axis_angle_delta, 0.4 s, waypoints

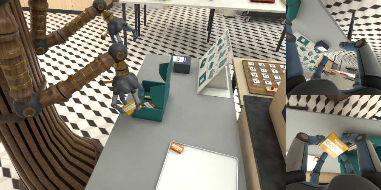R 457 -107 120, 15 -5 -99, 80 60 9, 80, tips 0 -49 178, 46 0 178, 0 51 178, -44 0 178. L 446 420 212, 55 5 -83, -83 13 -54, 61, tips 0 41 179, 146 0 157, 0 -40 179, -146 0 158. Base. Camera 485 -975 841, 3 80 -60, 100 -4 0

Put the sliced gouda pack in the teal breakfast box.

right position: 1.8 10.2 0.0; rotation: 0.66 0.75 0.01 0.5; gripper: 6.5; thumb: 0.0 0.7 -0.2; index: -1.1 0.0 -0.3; middle: 0.0 -1.1 -0.3; ring: 1.1 0.0 -0.4
left position: 0.1 0.0 0.0; rotation: 0.96 0.00 0.28 0.3; gripper: 6.1; thumb: 0.0 0.0 0.0; index: 0.1 0.0 0.0; middle: 0.0 0.0 0.0; ring: 0.0 0.0 0.0
base: 0.0 0.0 0.0
